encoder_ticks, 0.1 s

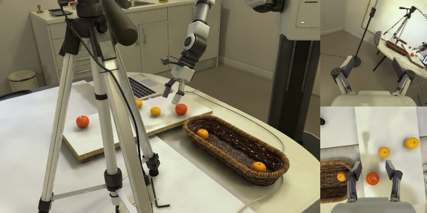R joints 121 38 78 98 23 85, 635 -627 130, 34 -40 -85, -76 -65 0, 64. L joints 119 46 111 100 -63 21, 580 326 189, 78 -62 -13, -53 -75 41, 96. Torso joints 642. Camera 1636 -462 612, -87 -18 -45, -18 98 -4
3420,2484,2934,3160,2315,3011,64,3398,2575,3308,3185,1332,2282,96,642

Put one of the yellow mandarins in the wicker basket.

3438,2535,2943,3080,2318,3038,64,3397,2574,3308,3187,1332,2282,96,642
